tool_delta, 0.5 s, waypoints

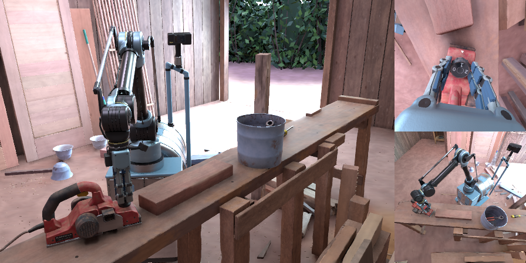R -252 537 1022, 0 100 1, 35 1 -94, 49. Camera 645, -1 31 95, 100 2 0

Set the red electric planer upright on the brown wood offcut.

R499500500500499494519
